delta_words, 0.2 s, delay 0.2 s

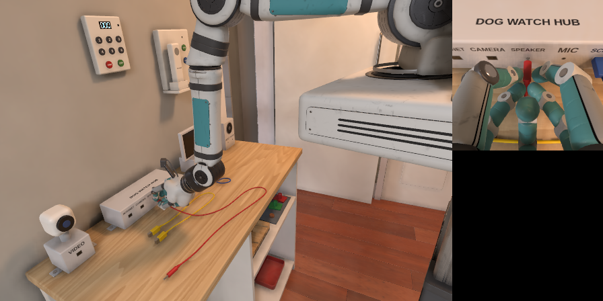R -251 471 717, -70 59 39, 71 65 28, 18, tips 0 -22 147, 21 -7 147, 5 6 147, 13 -17 94, -9 -4 148. Base. Camera 512, -3 39 92, 100 9 0

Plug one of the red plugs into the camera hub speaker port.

R left 2 away 1 tipaway 0 close 14i500500499m493495494r500500500l516508488 B500500500
